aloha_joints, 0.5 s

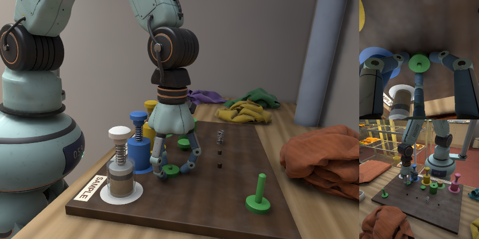R joints 30 26 116 7 32 24, 367 -219 34, 1 0 -100, 50 -86 0, 42, tips 0 -29 146, 25 15 146, -26 15 146. Torso joints 294. Base. Camera 368 -687 297, 3 95 -31, 100 -2 4
[0.525, 0.454, 2.033, 0.120, 0.554, 0.417, 0.30, 0.000, -0.029, 0.146, 0.025, 0.015, 0.146, -0.026, 0.015, 0.146, 0.294, 0.000, 0.000, 0.000]

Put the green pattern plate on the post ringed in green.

[0.526, 0.429, 2.035, 0.117, 0.579, 0.420, 0.15, 0.000, -0.015, 0.142, 0.009, 0.006, 0.140, -0.011, 0.007, 0.141, 0.294, 0.000, 0.000, 0.000]
